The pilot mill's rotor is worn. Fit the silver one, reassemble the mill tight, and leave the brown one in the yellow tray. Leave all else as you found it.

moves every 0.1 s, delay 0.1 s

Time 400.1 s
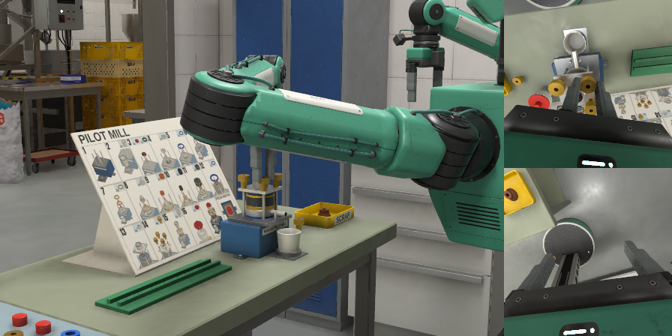C510 R609533712500600500569500572110e691512738 L504567617500600500411500455024e485523526

L501499500501534500500
L501499499501512500500
hold
hold
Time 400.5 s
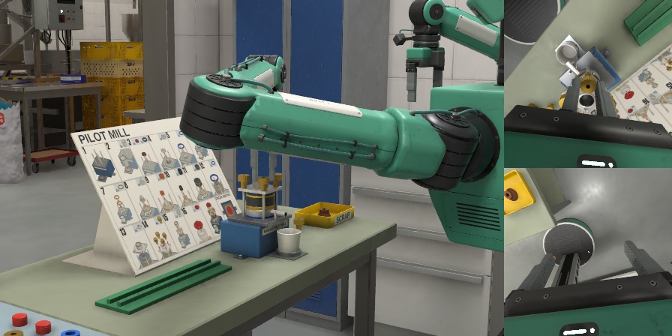C510 R609533712500600500569500572110e691513738 L504567617500600500400500494024e485523526

L501499500500477499512
L501499500500453499500
L501499499500445500500e501494500
L501499499500444500500
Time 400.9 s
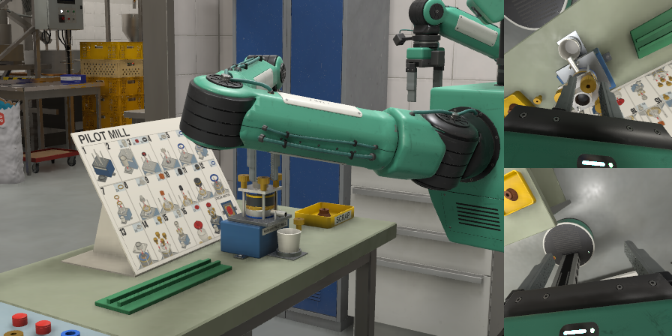C510 R609533712500600500569500572110e691512738 L504567617500600500412500452036e486522526

L501499499500444500500
L501500499500444500500e501496500
L500500499500444500500
L501499499500444499500e502493501
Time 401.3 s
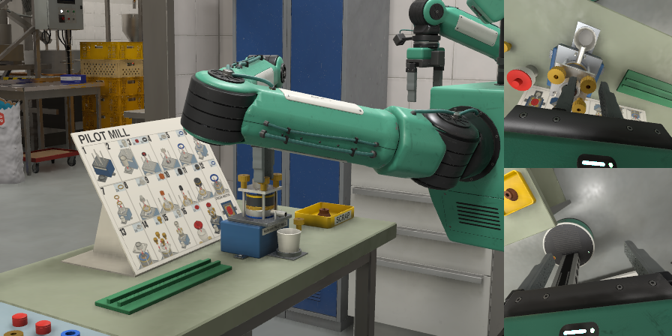C510 R609533712500600500569500572110e691512738 L504567617500600501468500405036e486521525

L501499500500444499500
L501499500499444500500
L501499499499444500500e501494502
L501499499500445500500
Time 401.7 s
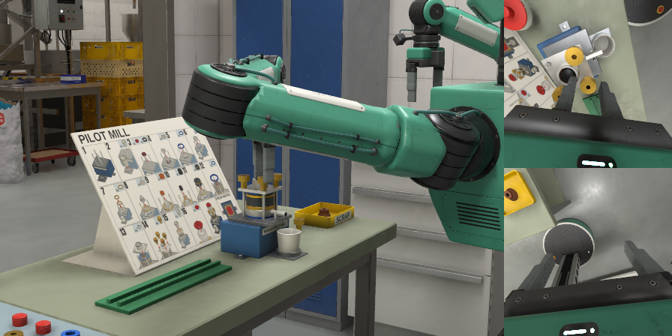C510 R609533712500600500569500572110e691512738 L504567617500600500550500413036e486519525

L501499499500445500500e502493500
L501499499500444499500
L501499499500444499500
L500500499499444500500e501494501
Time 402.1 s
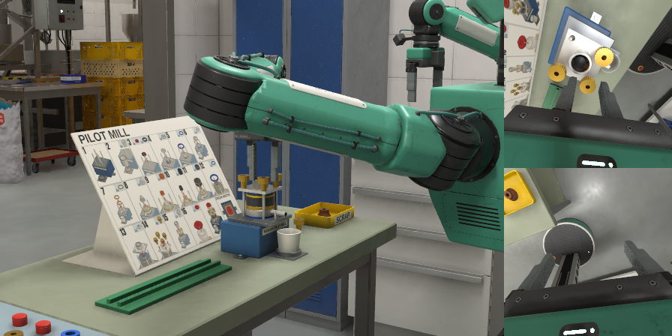C510 R609533712500600500569500572110e691512738 L504567617500600501599500490036e488516525

L500500499499444500500
L501499500500444500500e502492501
L501499500500444500500
L501499499500444500500
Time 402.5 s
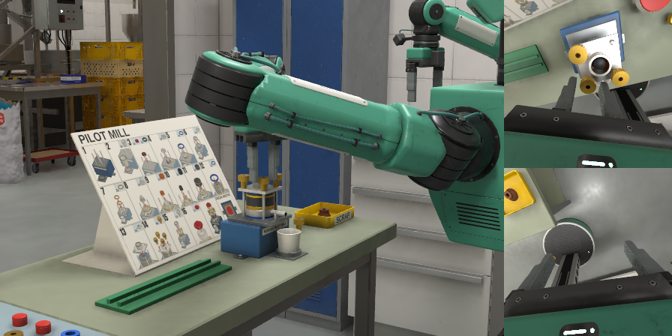C510 R609533712500600500569500572110e691512738 L504567617500600500580500560036e488514525

L501499499500444500500e502493501
L501499499500444500500
L501499499500445500500e503492501
L501500499500448499500
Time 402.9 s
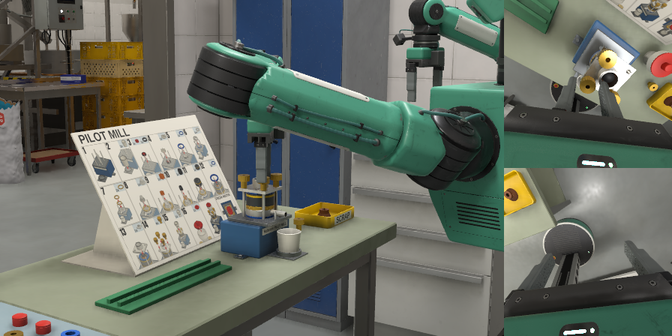C510 R608533712500600500569500572110e691512738 L504567617500600500508500600036e489511524

L501499499500467500500
hold
L501499499500499500500
hold
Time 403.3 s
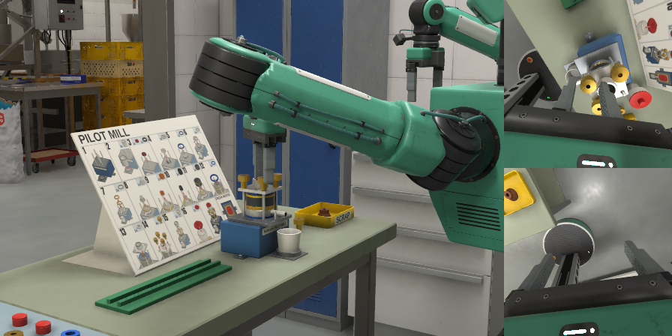C510 R609533712500600500569500572110e691513738 L504567617500600500460500592036e490509524

L500499500500504500464
L500499500500524500500
L501499499501546500500e498505501
L501500499501557500500
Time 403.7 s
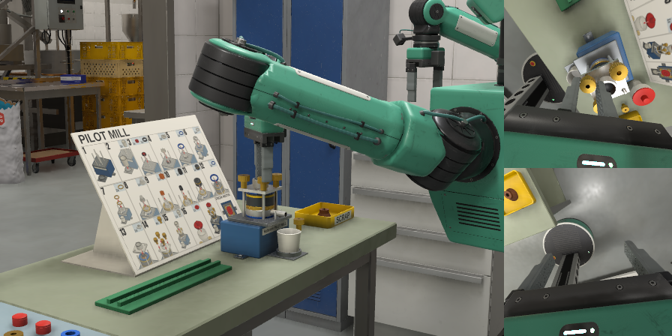C510 R609533712500600500569500572110e691513738 L504567617500600500474500597024e489510525

L501500499501558500500e498505501
L501500499501558500500
L501500500501558500500
L501500500501558500500e497507502
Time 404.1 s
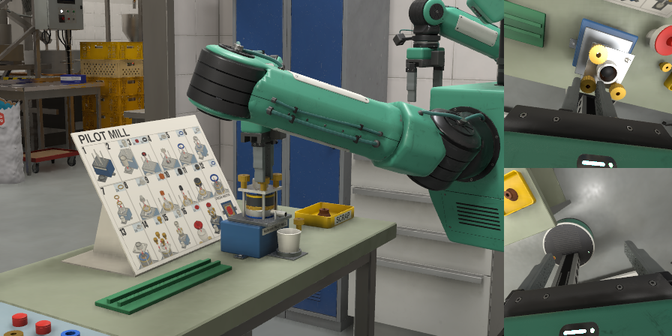C510 R609533712500600500569500572110e691512738 L504567617500600500557500582024e489513524

L501499500501558500500
L501499500501558500500e498506501
L501499500501559500500
L501499500501559500500e498505501
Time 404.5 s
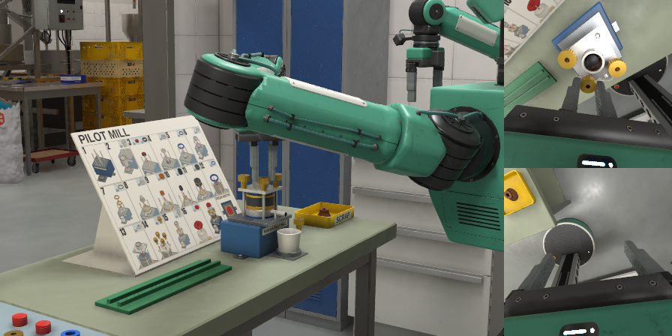C510 R608533712500600500569500572110e691513738 L504567617500600500600500498024e487516525

L501499500501558500500
L501499500501558500500
L501499500501558500500e499504501
L501499500501558500500
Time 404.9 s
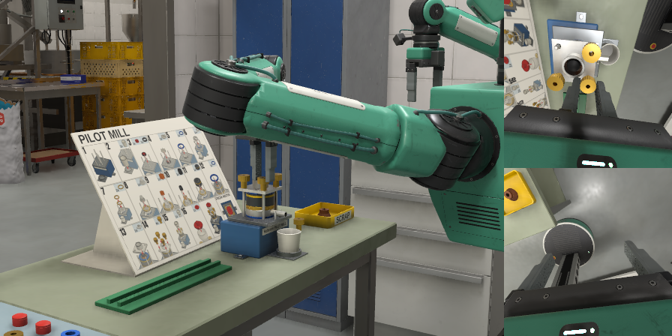C510 R608533712500600500569500572110e691512738 L504567617500600500562500422024e487518525

L501499500501558500500
L501499499501558500500e498506501
L501499499501558500500
L501499499501559500500e499504501
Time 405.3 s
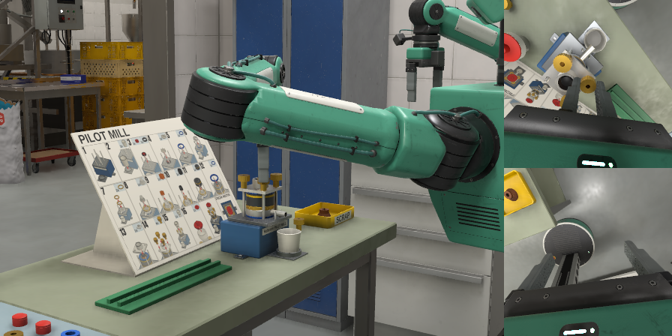C510 R608533712500600500569500572110e691512738 L504567617500600500491500400024e486520525

L501499499501555501500
L501500499501535501500
L501500499500513500500
hold
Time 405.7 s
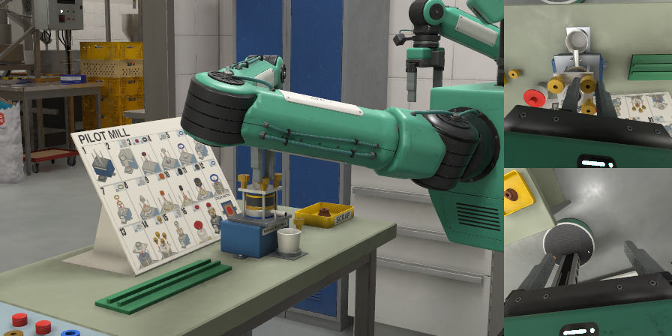C510 R609533712500600500569500572110e691513738 L504567617500600501427500431024e486522525

hold
L501500499500523500500
L501500499500541500500e499502502
L501500500500531500500
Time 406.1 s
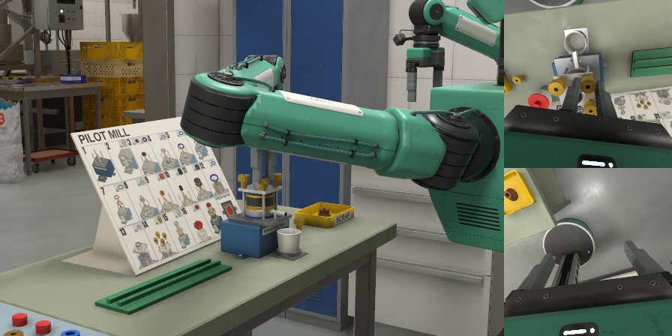C510 R609533712500600500569500572110e691513738 L504567617500600500418500442024e486523526

hold
hold
hold
L501499499500479500512
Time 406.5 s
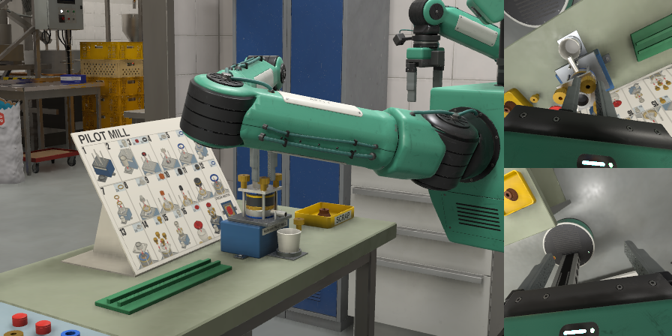C510 R608533712500600500569500572110e691513738 L504567617500600500406500466024e485523526

L501499499500458500500
L501499499500450500500e501495499
L501499500500449500500
L501499500500449500500
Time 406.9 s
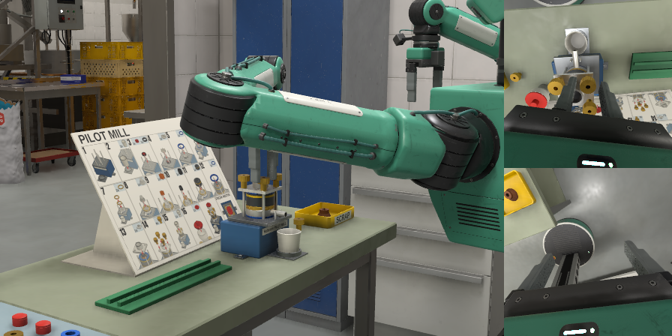C510 R608533712500600500569500572110e691512738 L504567617500600500433500425036e486522526

L500500499500450500500e501496500
L500499499500450500500
L501499499500449500500e502492500
L501499499500449500500
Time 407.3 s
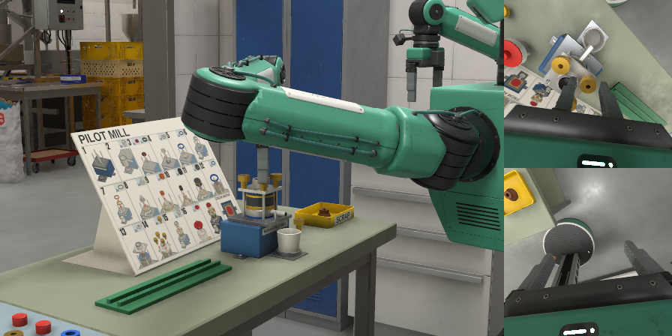C510 R608533712500600500569500572110e691512738 L504567617500600500504500400036e486520525

L501499499500453500500
L501499499500471500500
L501499500500490500500
hold
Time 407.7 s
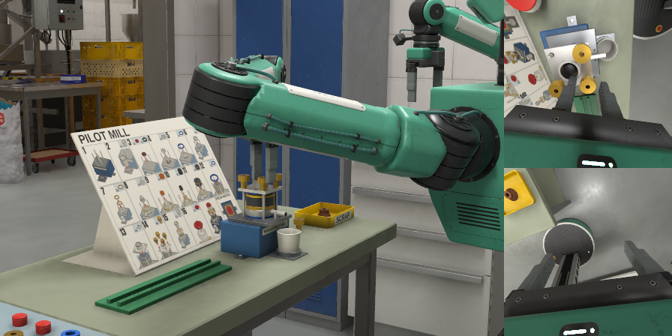C510 R609533712500600500569500572110e691512738 L504567617500600501562501422036e487519525

hold
L501500499500523500464
L501500499500547500500e499502502
L500500499500555500500
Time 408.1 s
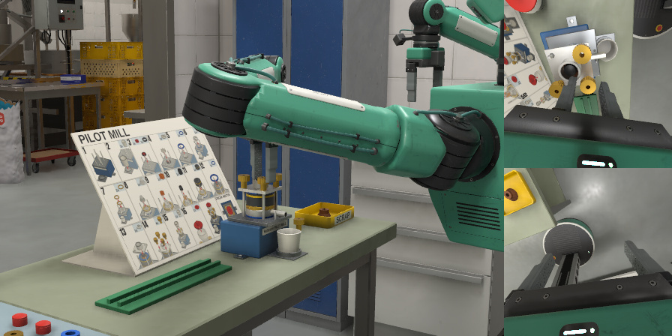C510 R609533712500600500569500572110e691512738 L504567617500600500552500415034e487519525

L500499499500555500500
L501499499501556500500e499504502
L501499499501556501500
L501499499501556501500
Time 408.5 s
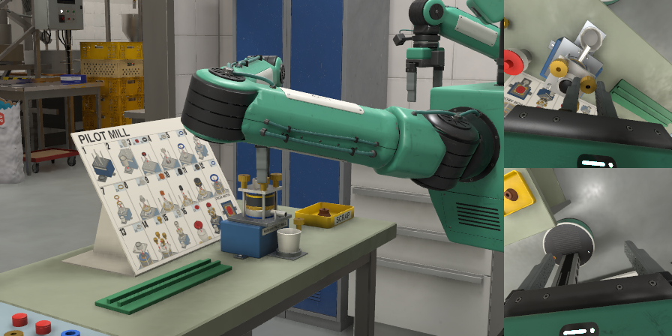C510 R608533712500600500569500572110e691513738 L504567617501600500473500404025e486521525

L501500499500552500500e498504502
L501500500500533500500
L501500500500513500500
hold
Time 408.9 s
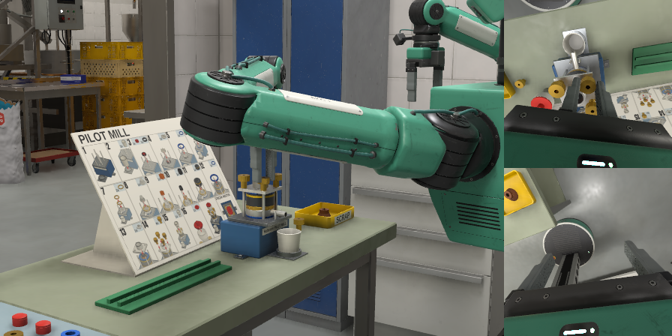C510 R609533712500600500569500572110e691512738 L504567617500600500418500442024e486522526

hold
L501500499501523500500
L501500499501541500500
L501500499500531500500
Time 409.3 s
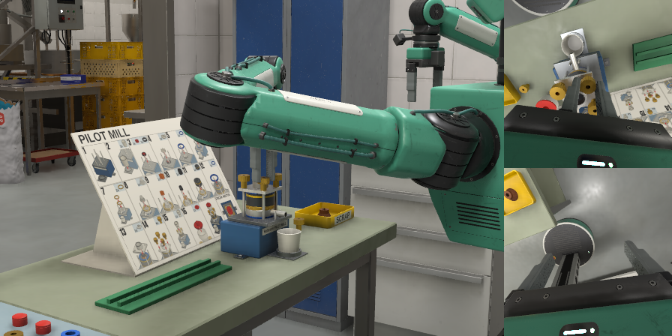C510 R609533712500600500569500572110e691512738 L504567617500600500411500455024e485523526

hold
L501499500
hold
L501499500500501500512
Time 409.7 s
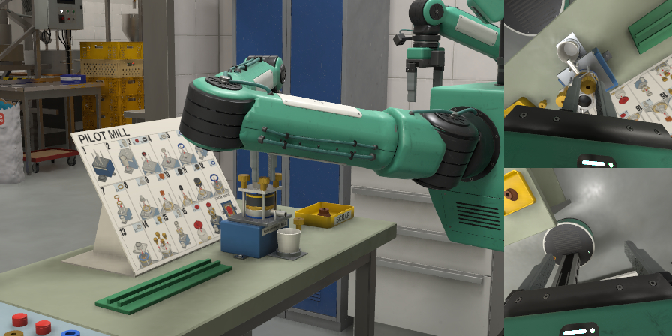C510 R609533712500600500569500572110e691512738 L504567617500600500402500481024e485524526

hold
hold
hold
L501497499
L501485499500497500500e501492501
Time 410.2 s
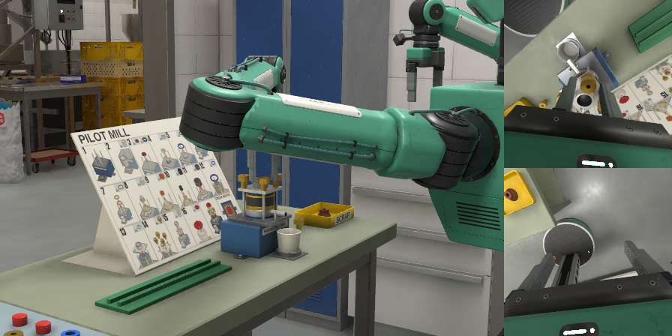C510 R609533712500600500569500572110e691512738 L504567617500600500402500481036e485524526

L502473503500492500500e501486506
L508474517500478500500e498482521
L515484532500464500500e496478536
L518498541500455500500e496479545
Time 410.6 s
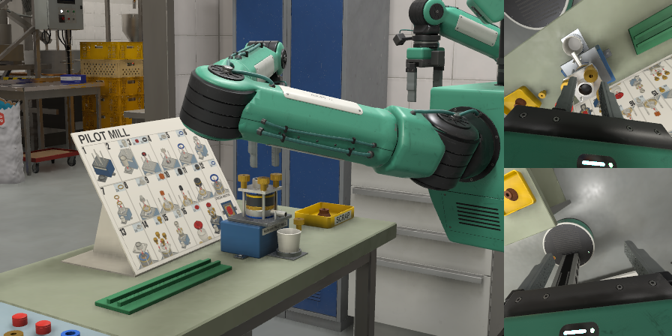C510 R609533712500600500569500572110e691512738 L505559620500600500406500465036e485519530

L519509543500450500500e497484546
L519514541500447500500e500485546
L518513538500446500500e502486544
L518513536500446500500e504487543
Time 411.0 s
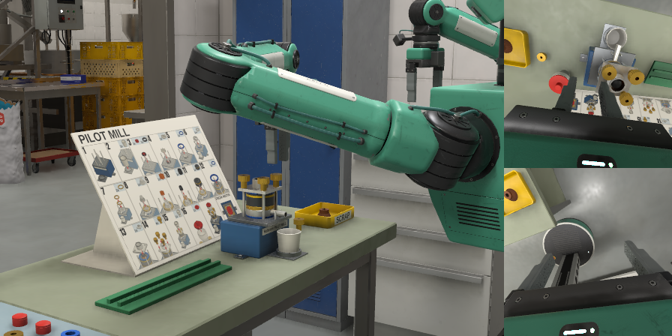C510 R609534713500600500569500572110e691513738 L513561638500600500453500412036e484510549

L517515535500446500500e505489542
L516518534500446500500e507490540
L515523532500446500500e508493539
L513531528500446500500e507500537
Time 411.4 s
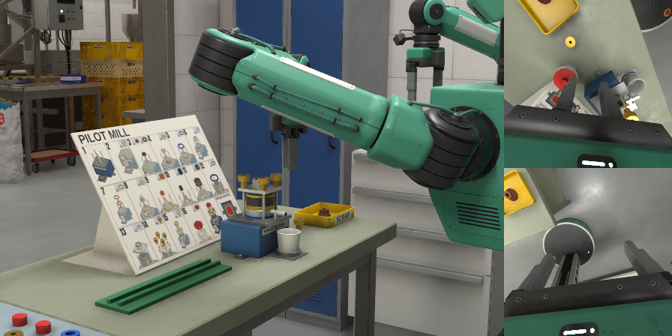C510 R609533712500600500569500572110e691512738 L520568654500600500532500405036e487505568

L511537524501447500500e506504534
L508542516501453500500e504508528
L505542509500460500500e502511522
L503535503500471500500e500512515
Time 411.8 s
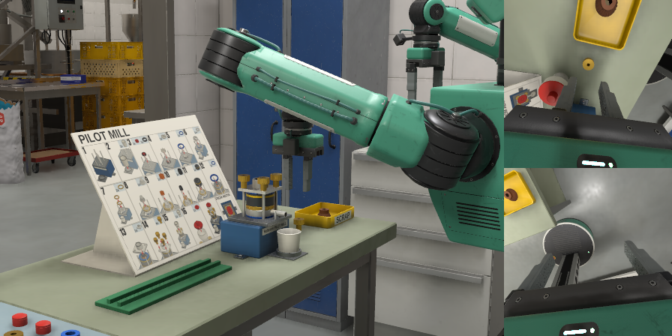C510 R609533713500600500569500572110e691512738 L525584666500600500589500455036e490505582

L502524500501482500500e499509508
L500512498501492500500
L500503498
hold
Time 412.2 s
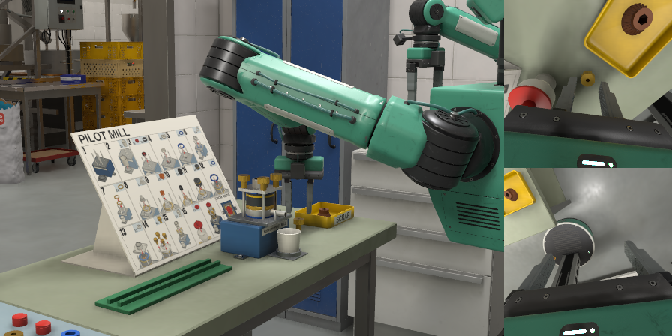C510 R609533713500600500569500572110e691512738 L526596667500600500599500484036e490509587

L500499499500500500500
L500500499
L500509499
L501516499
L501512499
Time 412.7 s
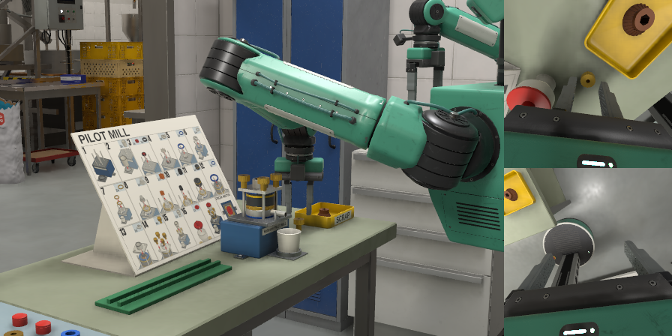C510 R609533713500600500569500572110e691512738 L526598667500600500599500484036e489510587

hold
L500499498
L500499498
hold
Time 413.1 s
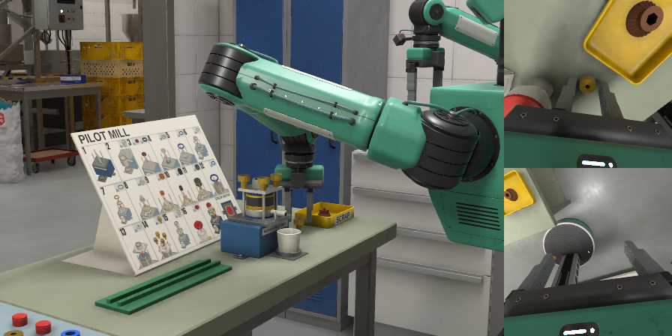C510 R609533713500600500569500572110e691512738 L526601667500600500599500484036e489512588

hold
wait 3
L500499499500500500464
hold
hold
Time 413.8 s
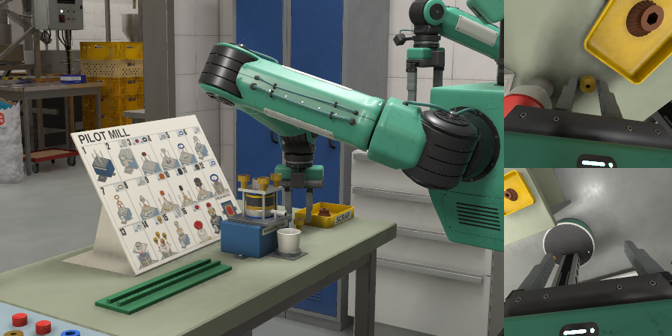C510 R609533713500600500569500572110e691512738 L526601667500600500599500484025e489512588

hold
L499492498500496500500
L499479498500491500500
L498466496500480500500e504480490
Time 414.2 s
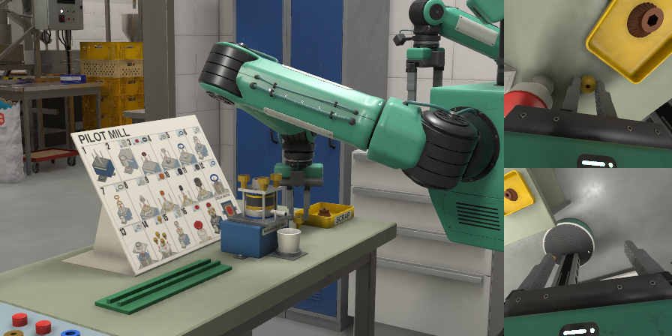C510 R609533713500600500569500572110e691512738 L525599667500600500599500488023e489511588

L495458492500466500500e506472484
L491456487500456500500e506471478
L488460483500451500500e506474475
L486466480500450500500e506477474
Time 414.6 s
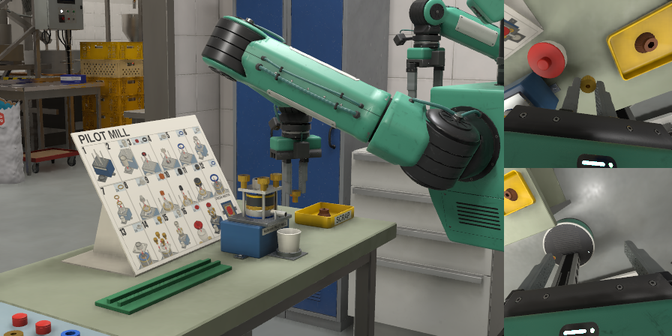C510 R609533713500600500569500572110e691512738 L523581663500600501591500541023e491500580

L485470479499450500500e506479473
L483473477499449499500e507480472
L483476476500449500500e508481471
L482476475500449500500e508484471
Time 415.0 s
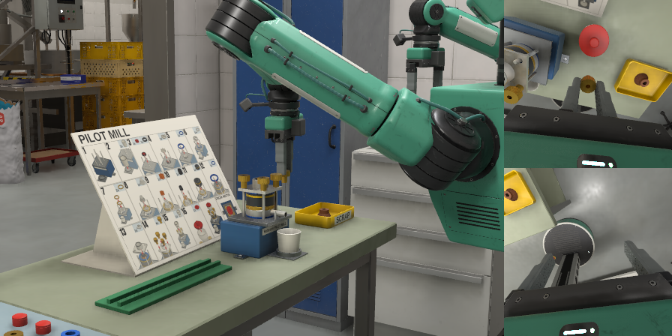C510 R609533713500600500569500572110e691512738 L515568654500600500536500593023e494490567

L482475475499450500500e502495470
L481474474499450500500e498503469
L479473473500449500500e498505467
L479480473500453500500
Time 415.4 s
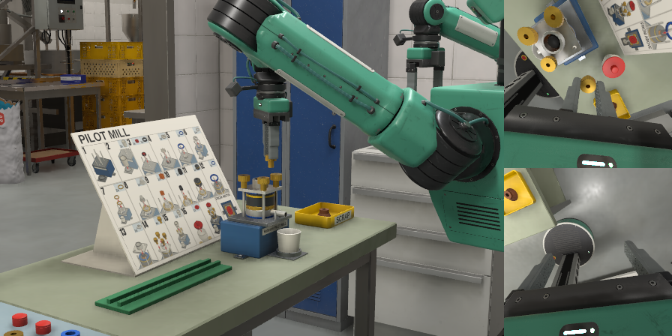C510 R609533713500600500569500572110e691513738 L507558643500600500462500592023e496487553

L482495474499461500500
L488507481499473500500
L495514491500485500500
L499513498500494501500e495507502
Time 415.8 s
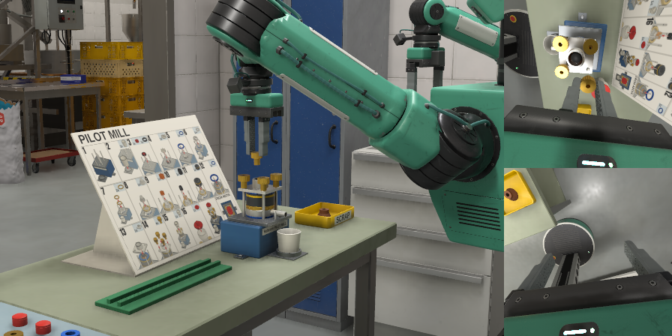C510 R609533712500600500569500572110e691512738 L500557633501600500421500561023e496488541

hold
L501500499500500500500
hold
L501499499
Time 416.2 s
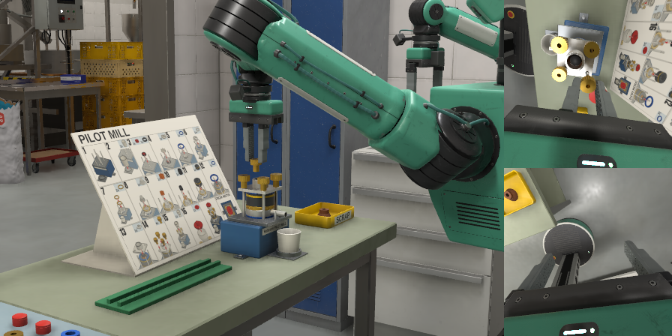C510 R609533712500600500569500572110e691512738 L500559633500600500419500559023e495490541

hold
hold
L501499500
hold
hold
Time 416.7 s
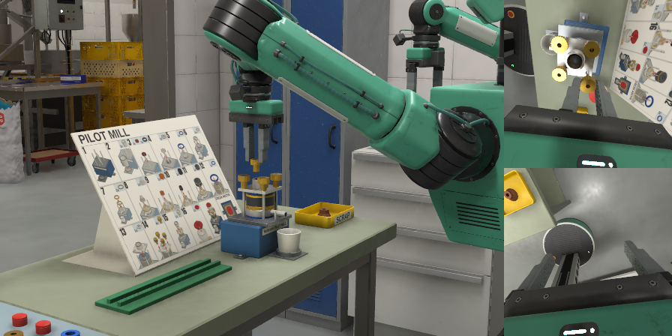C510 R609533712500600500569500572110e691512738 L500559634500600500419500559023e495490541

hold
L501504499
L501508499
L501510499
L501509499
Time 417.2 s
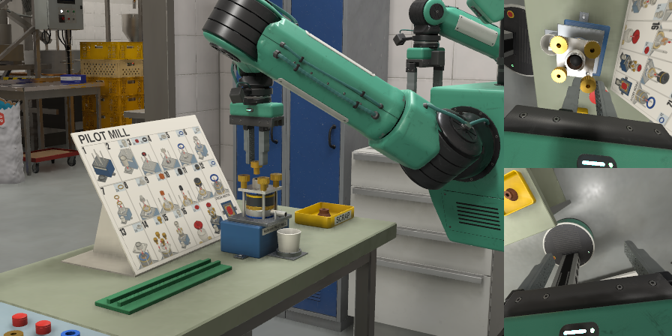C510 R609533712500600500569500572110e691512738 L500561634500600500419500559023e494491542

L501509498
L501509498
L501505499
hold
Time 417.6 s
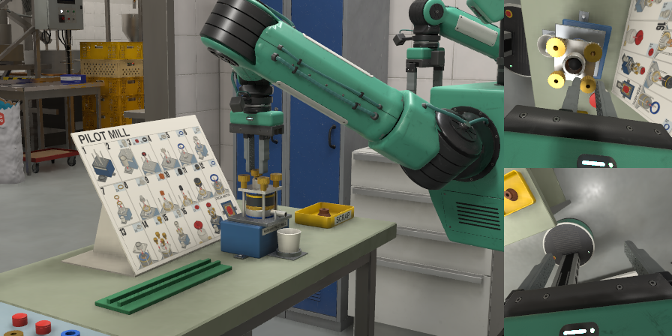C510 R609533712500600500569500572110e691512738 L501566634500600501419500559024e493492542

hold
L501502499500523500500e492515501
L500502499500547500500
L500502499500556500500
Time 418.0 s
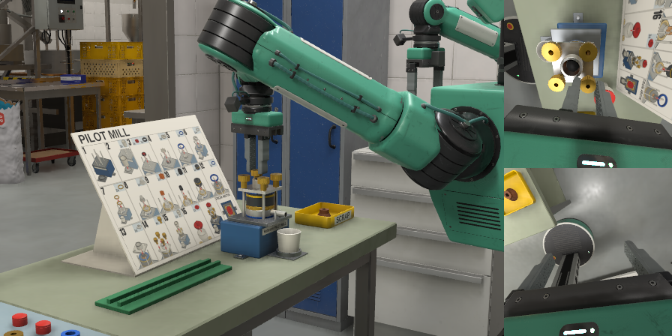C510 R609533712500600500569500572110e691513738 L501566634500600500444500583023e491497542

L500502499501557500500
L500502499500557500500e493514500
L500502499500557500500
L500502499501557500500e495511501
